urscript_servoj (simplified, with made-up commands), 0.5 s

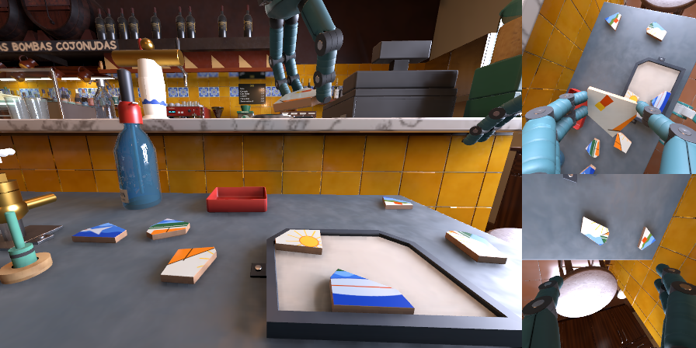R joints 32 91 11 131 77 -94 36, 441 -383 159, 41 -15 -90, 90 24 37, 126, tips 0 -75 146, 12 74 147, -12 74 147. L joints 121 42 -60 107 -95 91 -69, 471 -55 253, 35 -24 -90, -90 -35 -26, 65, tips 0 46 145, 12 -36 146, -12 -36 147. Torso joints 403. Base. Camera 192 2 184, 98 2 -21, 2 -100 0
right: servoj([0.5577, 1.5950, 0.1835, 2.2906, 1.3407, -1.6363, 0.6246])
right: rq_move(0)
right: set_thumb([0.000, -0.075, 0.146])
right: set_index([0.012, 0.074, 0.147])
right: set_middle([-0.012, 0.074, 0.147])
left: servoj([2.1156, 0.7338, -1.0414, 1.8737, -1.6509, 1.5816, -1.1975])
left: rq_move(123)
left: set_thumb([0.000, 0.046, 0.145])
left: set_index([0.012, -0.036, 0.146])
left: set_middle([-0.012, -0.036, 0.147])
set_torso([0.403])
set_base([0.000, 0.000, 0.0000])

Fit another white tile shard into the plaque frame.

right: servoj([0.5615, 1.5964, 0.1795, 2.2915, 1.3411, -1.6362, 0.6267])
left: servoj([2.1152, 0.7354, -1.0405, 1.8748, -1.6503, 1.5816, -1.1978])
left: rq_move(152)
left: set_thumb([0.000, 0.036, 0.145])
left: set_index([0.012, -0.027, 0.145])
left: set_middle([-0.012, -0.027, 0.145])
set_base([0.000, -0.043, -0.0014])
